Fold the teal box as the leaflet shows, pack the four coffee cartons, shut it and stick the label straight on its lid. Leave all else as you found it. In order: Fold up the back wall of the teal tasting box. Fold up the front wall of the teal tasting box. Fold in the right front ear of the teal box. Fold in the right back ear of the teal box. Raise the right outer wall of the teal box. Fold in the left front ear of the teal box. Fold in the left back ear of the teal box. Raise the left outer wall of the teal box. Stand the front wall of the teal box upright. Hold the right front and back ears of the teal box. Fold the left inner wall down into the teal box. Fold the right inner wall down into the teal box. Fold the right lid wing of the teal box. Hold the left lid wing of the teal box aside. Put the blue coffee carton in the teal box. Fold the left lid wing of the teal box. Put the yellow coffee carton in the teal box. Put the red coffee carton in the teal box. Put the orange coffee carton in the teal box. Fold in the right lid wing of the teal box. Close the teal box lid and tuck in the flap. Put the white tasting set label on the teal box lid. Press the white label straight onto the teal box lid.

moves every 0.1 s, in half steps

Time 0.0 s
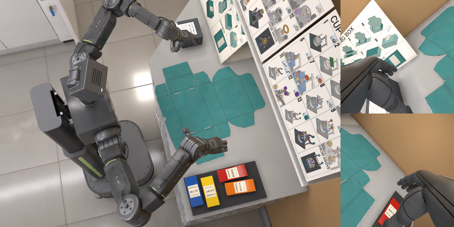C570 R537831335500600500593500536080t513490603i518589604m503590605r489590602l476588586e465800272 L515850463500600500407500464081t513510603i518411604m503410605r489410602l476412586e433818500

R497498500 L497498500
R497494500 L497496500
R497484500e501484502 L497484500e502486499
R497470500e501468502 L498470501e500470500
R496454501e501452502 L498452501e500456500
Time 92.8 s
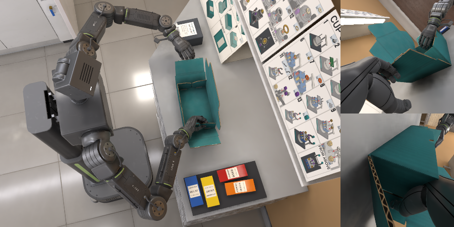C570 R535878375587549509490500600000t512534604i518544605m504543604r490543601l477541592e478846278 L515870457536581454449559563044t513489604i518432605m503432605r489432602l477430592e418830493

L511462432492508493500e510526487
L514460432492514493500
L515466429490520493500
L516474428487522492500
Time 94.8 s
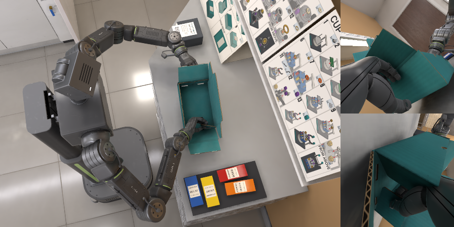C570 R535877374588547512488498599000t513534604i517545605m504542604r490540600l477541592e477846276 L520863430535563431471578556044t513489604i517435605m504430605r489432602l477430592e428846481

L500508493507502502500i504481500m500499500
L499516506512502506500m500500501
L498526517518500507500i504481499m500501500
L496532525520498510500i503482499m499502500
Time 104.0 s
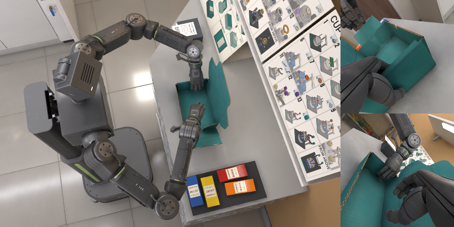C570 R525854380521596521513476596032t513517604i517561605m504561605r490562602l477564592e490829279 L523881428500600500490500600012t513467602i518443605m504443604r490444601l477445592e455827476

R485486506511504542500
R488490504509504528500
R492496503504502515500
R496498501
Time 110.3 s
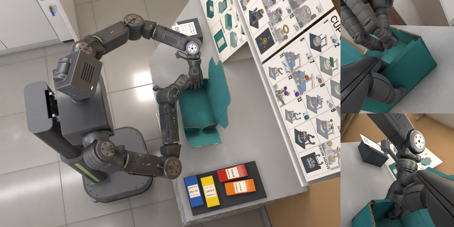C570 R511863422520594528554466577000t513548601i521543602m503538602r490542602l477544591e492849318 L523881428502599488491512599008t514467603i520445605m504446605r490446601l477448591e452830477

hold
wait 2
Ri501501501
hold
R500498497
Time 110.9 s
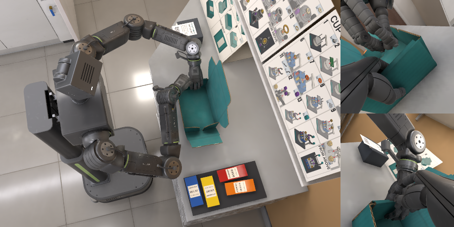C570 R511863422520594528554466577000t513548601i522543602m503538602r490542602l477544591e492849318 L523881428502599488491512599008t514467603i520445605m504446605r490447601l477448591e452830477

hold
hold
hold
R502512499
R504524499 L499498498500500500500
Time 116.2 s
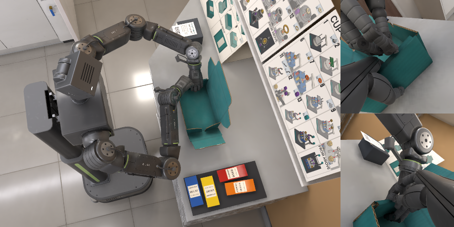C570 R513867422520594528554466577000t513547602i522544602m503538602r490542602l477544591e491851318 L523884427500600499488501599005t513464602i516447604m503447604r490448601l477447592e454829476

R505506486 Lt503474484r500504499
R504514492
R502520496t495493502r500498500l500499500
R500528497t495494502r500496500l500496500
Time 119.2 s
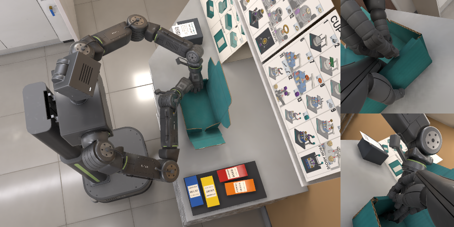C570 R513867420520593530553464577000t513547602i523545602m504538602r490538602l477540591e490851316 L523884427497599512488488599008t512467603i517446604m504447604r489449602l477448592e457827474

R502500499t496481504i501510501m499514502r499514501l497514502 Lr500502499
R503488500t495469505i499517501m499522502r499522501l500522501
R504474495i499518502m499518502r500519501l501517500e516480498
R512458463t499483500i498510501m500513501r499520501l502508499 Lr500501500
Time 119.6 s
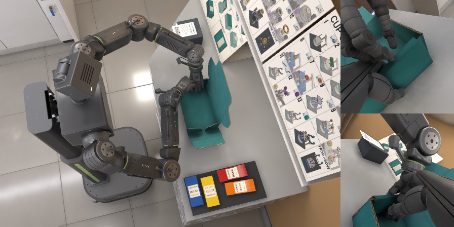C570 R514866420520594528554466577023t509522607i523561603m503555603r489551601l475560593e491850316 L523884427497599511488488599008t512467604i517447604m504447604r489449602l477448592e457827474

R522450429499498498500t501493499i498503501m501511502r500516500l502505499
R529458416496492491500m501505501r501507499 Lt501496499
R528470424490484483500t502499499i498499501m500501501r501500500
R526484441486478475500
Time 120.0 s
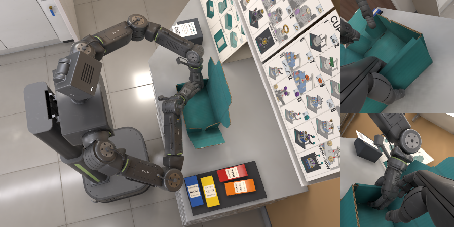C570 R518859408523593527549465580036t510515606i520564604m503564605r490565601l477564592e494844304 L523884427497599512488488599008t512468604i517447604m504448604r489449602l477448592e457827474

R524492452483474470500t501501499m500499500r500498501 Lt501495498m499500500l500501500
R522496456483474468500i499499501m500499500
R524498455483472468500t501500500
R524498455482472469500t501500500i499499500
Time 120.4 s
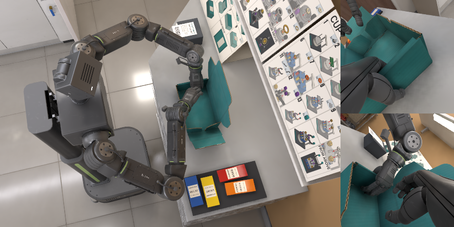C570 R523858400536590522529466590034t511516605i519563605m503563605r490563602l477564592e495837295 L523884427497599512488488599008t512468603i517447604m503447604r489450602l477449592e457827474

R524498455482472469500
R522498456482474469500t501500499i499500500
R522498456483474468500
R525498456483472468500
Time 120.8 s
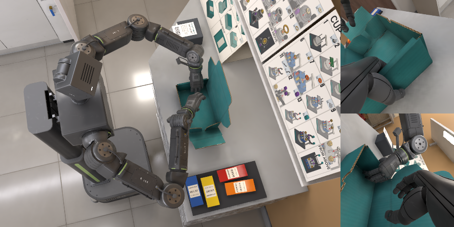C570 R528857392550584520507473596034t512516604i518563605m503563605r490563602l477564592e495831287 L523884427497599512488488599008t512468603i517447604m503447604r489450602l477449592e457827474

R525498456483472468500
R525498456482472469500
R524498455482472469500
R524498455482472469500
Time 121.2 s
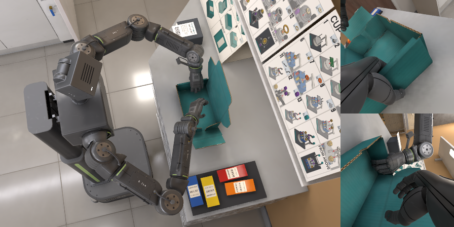C570 R533856384562575521486484598034t512516604i518563605m503563605r490563602l477564592e494824280 L523884427497599512488488599008t512468603i517447604m503447604r489450602l477449592e457827474

R524502455483474468500
R521510454485478474500
R518524454489484478500
R515542454493490488500
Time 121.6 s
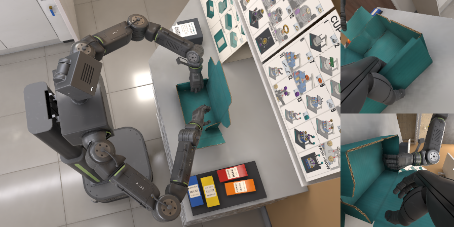C570 R537858377571566525471496596034t512516604i518563605m503563605r490563602l477564592e491818274 L523884427497599512488488599008t512468603i517447604m503447604r489450602l477449592e457827474

R513556458
R508562471
R505562486
R500560497
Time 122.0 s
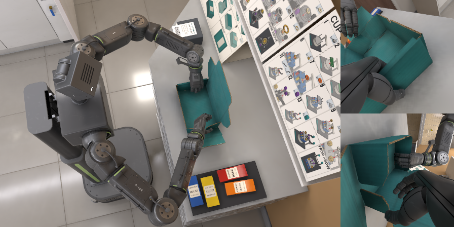C570 R540868371572564525468498595034t512516604i518563605m503563605r490563602l477564592e489820272 L523884427497599512488488599008t512468603i517447604m503447604r489450602l477449592e457827474

R500556500
R498540501
hold
hold
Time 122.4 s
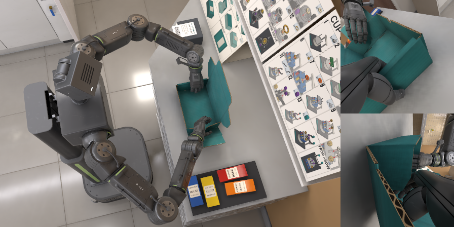C570 R540876371572564525469498595034t512516604i518563605m503563605r490563602l477564592e488824273 L523884427497599512488488599008t512468603i517447604m503448604r489450602l477449592e457827474

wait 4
R498498501
R497498502 Lt502494499i500501500m501500501r501501499
hold
hold
hold
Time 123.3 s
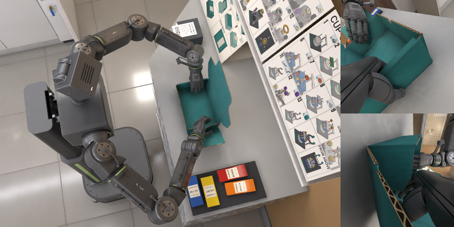C570 R540876371572564525469498595034t512516604i518563605m503563605r490563602l477564592e488824274 L523884427497599512488488599008t512468604i517447604m504448605r490450602l477449592e457827474

Lt501493498i500502500r499500500
Rt500502500i500497500m500497500r500497500l500499500
Rt500504500i500495500m500495500r500495500l500497500
Ri500495500m500495500r500495500
Rt500504500i500495500m500495500r500494500l500497500 Li500503499m500501500r501500500l500501500
Rt500503500i500495500m500495500r500494500l500496500
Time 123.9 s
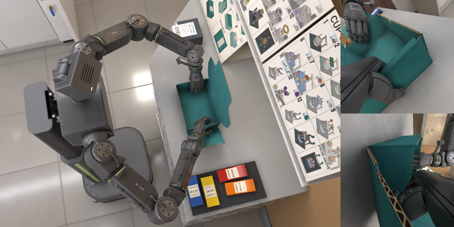C570 R540876371572564525469498595025t513520604i518557605m503557605r490557602l477561592e488824274 L523884427497599512488488599008t512468604i517447605m504448605r489449602l477449592e457827474

Rt500503500i500495500m500495500r500494500
Rt500503500i500495500m500495500r500494500l500496500
Rt500504500i500495500m500495500r500494500l500495500
Rt500504500i500494500m500495500r500494500l500495500
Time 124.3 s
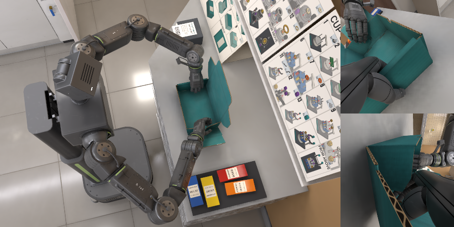C570 R540876371572564525469498595015t513523604i518551606m503551605r490550603l477556592e488824274 L523884427497599512488488599008t512468604i517447604m504448605r490449602l477450592e457827474

Rt500504500i500494500m500495500r500494500l500494500
Rt500504500i500494500m500495500r500494500l500494500
Rt500504500i500494500m500495500l500494500
Rt500504500m500495500l500494500
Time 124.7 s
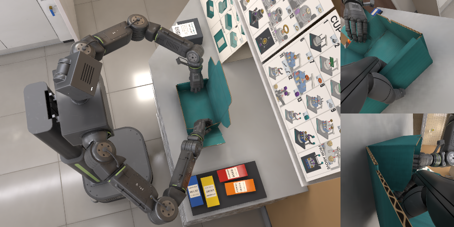C570 R540876371572564525469498595004t513528604i518544606m503545605r490543603l477549592e488824274 L523884427497599512488488599008t512468604i517447604m504448605r490449602l477450592e457827474

Rt500504500r500499499l500495500
Rt500506498i499495498m500498499r500498499l500494499
Rt502521491i499489495m501495496r500496498l500494499
Rt505533482i498482491m501491494r501495498
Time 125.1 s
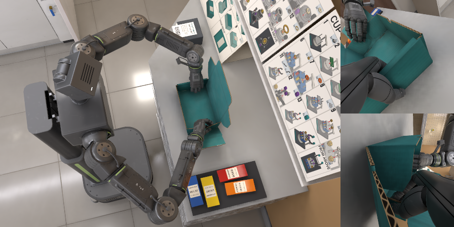C570 R540876371572564525469498595000t513530604i518540605m503542605r489542602l477542592e488824274 L523884427497599512488488599008t512468604i517447604m504448605r490449602l477450592e457827474

Rt505536479i497482490r501495497
Rt505537478i495481489m501490495
Lt502492497
Rt506535479i497479488
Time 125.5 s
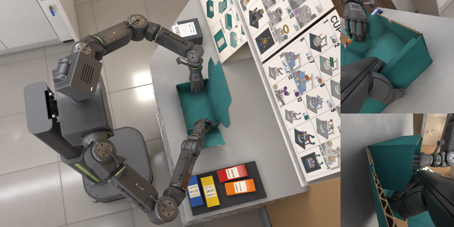C570 R540876371572565525468498595000t513532604i518541605m504542605r490542602l477540591e488824274 L523884427497599512488488599007t512468604i517447604m504448605r490449602l477450592e457827474

hold
hold
R496500505497510500500
R494500512497520500500
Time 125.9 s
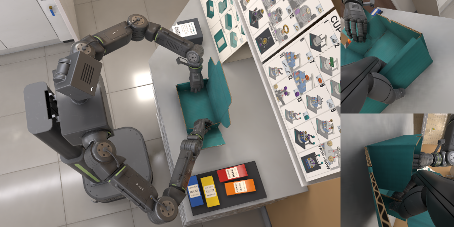C570 R540876372573565523471499596000t513531604i518541605m505541605r490542602l477540591e488825274 L523884427497599512488488599007t513467604i517447604m504448605r490449602l477450592e457827474

R494502515498524497500
R491504512500522490500
R491508504502516483500
R490510503504510479500
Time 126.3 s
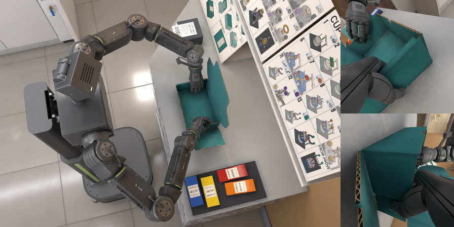C570 R539876373579560514482500598000t513532604i518541605m505541605r490542602l477540591e485834276 L523884427497599512488488599007t513467604i517447604m504448605r490449602l477450592e457827474

R491512502506506478500
R494512502506504478500
R496512501504504479500
R497510500503502480500
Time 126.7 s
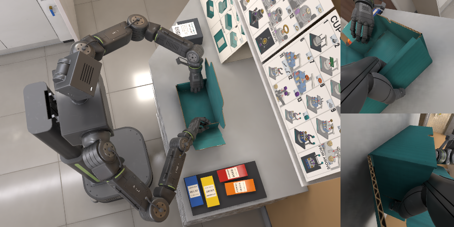C570 R538877373585551514485499599000t513532604i518541605m505541605r490542602l477540591e480842276 L523884427497599512488488599007t513467604i517447604m504448605r490449602l477450592e457827474

R497510500502502486500
hold
hold
hold
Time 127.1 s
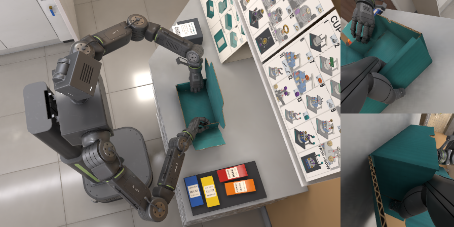C570 R538877374586549513485500599000t513532604i518541605m505542605r490542602l477540591e479843276 L523884427497599512488488599007t513467604i517447604m504448605r490449602l477450592e457827474

hold
Lt502487496i500506499m500503500r500501500
Lt503480491i500510497m500505499r500502499
Lt503479491
Lt503479490i500511496m500505498r500502499l500501500
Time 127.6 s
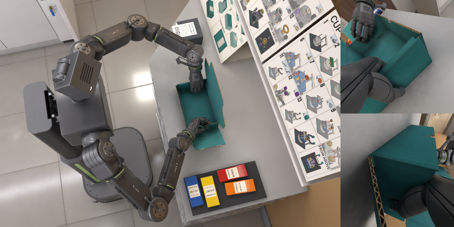C570 R538877374586549513485500599000t513532604i518541605m505542605r490542602l477540591e479843276 L523884427497599512488488599005t513465603i518448604m504449605r490450601l477450592e457827474

Lr500501500
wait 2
Rt502520492i498489495m499494497r500498499
Rt500501500i500499500m500499500r500499500
Rt500499500i499501500m500501500r500501500l500501500
Rt500500499i497502500m501502500r500502500l500502500
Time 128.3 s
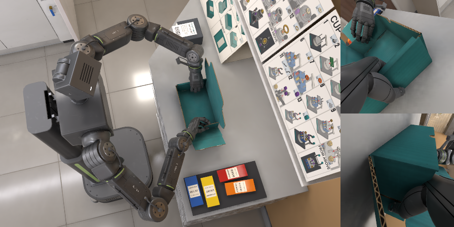C570 R538877374586549513486500599000t513529605i519541605m505542605r489542602l477540591e479843276 L523884427497599512488488599004t513465603i518448604m504449605r490450602l477451592e457827474

Rt500500499i500504501m501503500r500503500l500503500
Rt500499499i500505501m501503500r500504500l499504500
Rt500494500i501515501m500510500r500507500l499510500
Rt500487500i500521499m499514500r500511500l500517501
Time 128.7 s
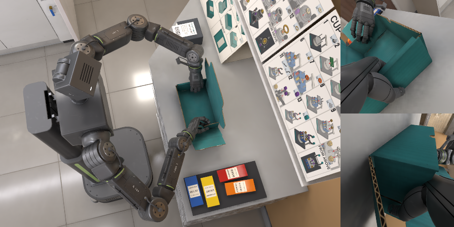C570 R538877374586549513486500599007t512526604i518545606m505547605r489547602l476545591e479843276 L523884427497599512488488599004t513465603i518448604m504449605r490450602l477451592e457827474

Rt500484500i499517500m499512500r500514500l500516501
Rt501486499i499510499m499509500r500511500
Rm499505500l501506500
hold
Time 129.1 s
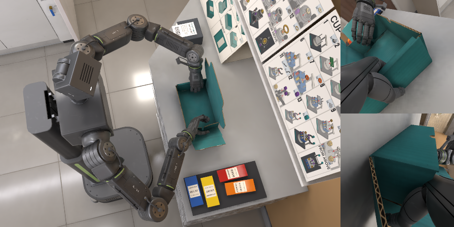C570 R538878373586549513486500599039t513509603i518562605m504560605r489561602l476561592e479843276 L523884427497599512488488599004t513465603i518448604m504449605r490450602l477451592e457827474

Rt500499500
Rt499501501
R500488500t499503501
R500450500t499504501i500499500
R500418503504500492500t500504501e519466488
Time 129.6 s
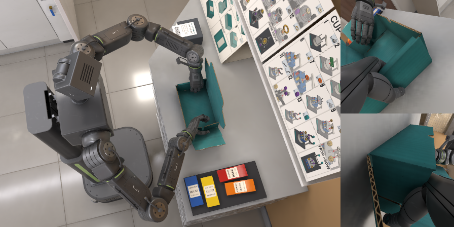C570 R538875373587548513486500599038t512510604i518562605m504561605r489562602l477563592e479843276 L523884427497599512488488599004t513465603i518448604m504449605r490450602l477451592e457827474

R495404504504502499500t500504500 Le503494500
R487420510509506508500t500504500
R476446518516512521500t500504500
R469470526520516530500t500503500
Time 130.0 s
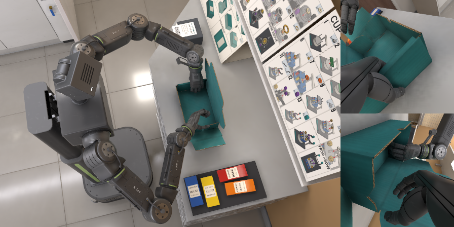C570 R536861375585551512489494599033t513515605i518561605m504561605r489562602l477563592e483837275 L523884427497599512488488599004t513465603i518448604m504449605r490450602l477451592e457826475

R466482528524520535500
R464486529525520536500
R464486529525520536500
R466488528522520536500
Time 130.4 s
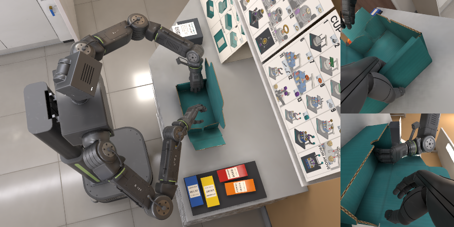C570 R530859380574566511504479598032t513517605i518561605m504561605r489562602l477563592e484841279 L523884427497599512488488599004t513465603i518448604m504449605r490450602l477451592e457826475

R464488529522520536500
R466488528522520536500
R465488526525520536500
R465488526525520536500 Lt502480491r500502499
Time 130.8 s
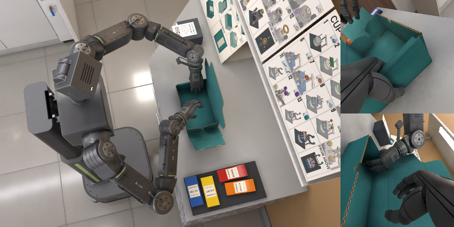C570 R524857385559580513522469593032t513517605i518561605m504561605r489562602l477563592e484846285 L523884427497599512488488599004t513465603i518448604m504449605r490450602l477451592e457826475

R465488526525520536500
R466488528524520535500
R466490528524520535500
R465494536525524526500
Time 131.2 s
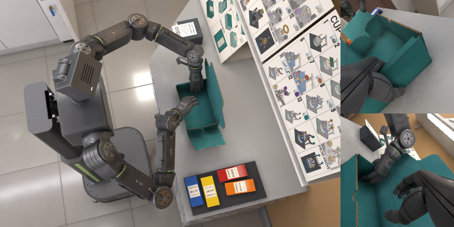C570 R518856390542589519540463584032t513517605i518561605m504561605r489562602l477563592e483851292 L523884427497599512488488599004t513465604i518448604m504449605r490450601l477451592e457826475

R461500549525530514500
R458506561524536502500
R457510567525540496500
R457510570526542495500
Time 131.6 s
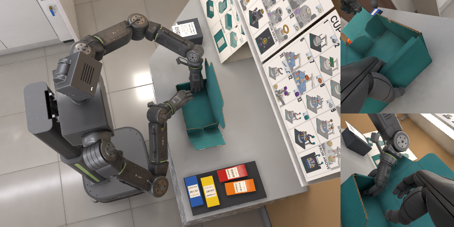C570 R511856400541588524558454568032t513517605i518561605m504561605r489562602l477563592e477862305 L523884427497599512488488599004t513465604i518448604m504449605r490450601l477451592e457826475

R456510568525542494500e411568609
R456510568525540494500e395560611
R458514564524538495500e377552607
R466526558518530494500e380538587
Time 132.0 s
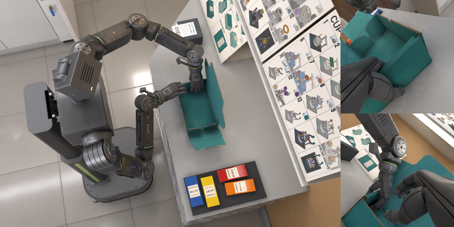C570 R505858410549583526569445547032t513517605i518561605m504561605r489562602l477563592e460873324 L523884427497599512488488599004t513465604i518448604m504449605r490450601l477451592e457826475

R476546548e408524554
R491552534503506498500
R506542521498502501500
R518526511498500504500
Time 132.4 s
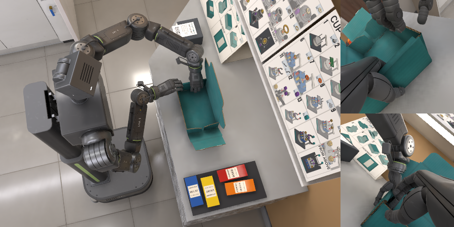C570 R502865418553581526573441536032t513517605i518561605m504561605r489562602l477563592e449876331 L523884427497599512488488599004t513465604i518448604m504449605r490450601l477451592e457826474

R523512508498500504500
R525506506499500506500
R525504504498500504500
R522502503498500504500
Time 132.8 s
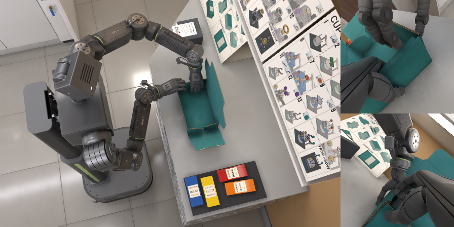C570 R506868420550583525575444536033t513515605i518561605m504561605r489562602l477563592e451875333 L523884427497599512488488599004t513465604i518448604m504449605r490450601l477451592e457826474

Rt500502500
Rt500503500
hold
Rt499505499
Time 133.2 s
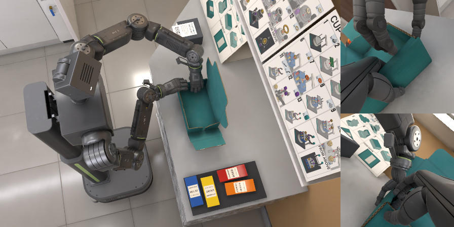C570 R508868421549584524575446537034t513514605i518561605m504561605r489562602l477563592e452875334 L523884427497599512488488599004t513465604i518448604m504449605r490450601l477451592e457826474

Rt499506499
hold
Rt499506500
R503502498500500503500t499507500e512496499
R503506498496500508500e521494502
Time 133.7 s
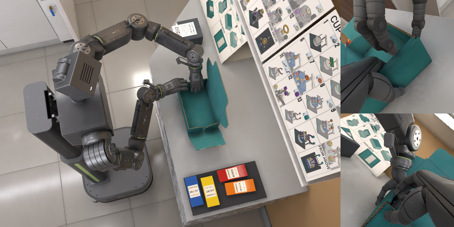C570 R508868421548585524576447537033t513515605i518561605m504561605r489562602l477563592e452875334 L523884427497599512488488599004t513465604i518448604m504449605r490450601l477451592e457826474

R504510499492498513500t499507499
R504512499490498517500t499507499e530490507
R504512499492500519500t499507499e533488508
R504514499490500520500t499506499e533486508
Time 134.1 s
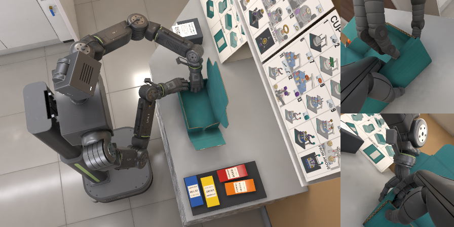C570 R508869421539590520581456540032t513517604i518563605m504561605r489562602l477563592e457873335 L523884427498599512488488599004t512465604i518448604m504449605r490450601l477451592e457826474

R504516499490500517500e525488506
Lt502480490i499512496m500505499
hold
R505516496i499494501
hold
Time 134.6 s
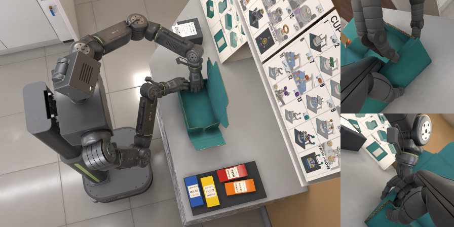C570 R508869421535592518582461541033t512518604i518566606m504561605r489562602l477563592e460872336 L523884427498599512488488599004t512465603i517448604m503449605r490450601l477451592e457826474

Ri499497500m500499500r500497500l500497500
Rt501508499i499495499m500498499
Rt501507499
R505506496
R503492498i499495500e491502514
